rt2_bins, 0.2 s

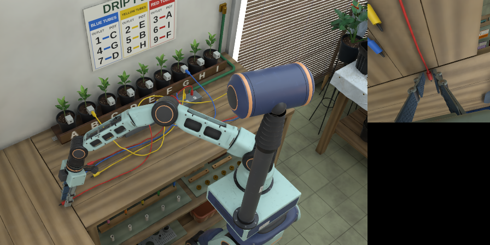R 453 590 24, 2 34 -94, -100 4 0, 25. Base. Camera -536 780 1486, 54 -41 -73, -58 -82 4

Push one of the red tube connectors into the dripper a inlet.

0 128 128 127 128 128 128 208 128 128 128
